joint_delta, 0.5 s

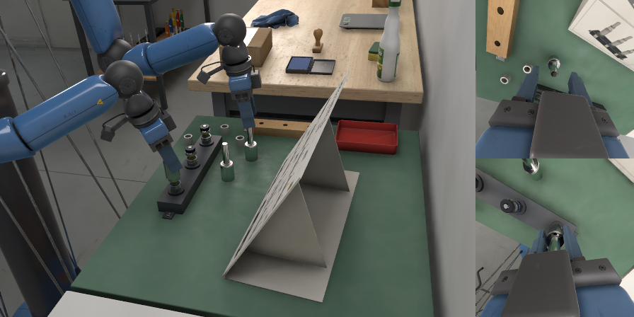R joints -37 -11 119 0 -91 0, 357 -4 112, 24 18 -95, 61 -79 0, 33. L joints -3 5 106 -2 -103 12, 490 201 125, 14 2 -99, 17 -99 0, 56. Torso joints 761. Base. Camera 743 -810 669, -23 81 -54, 97 24 -7

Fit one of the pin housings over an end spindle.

R500496484500521500467 B500500500
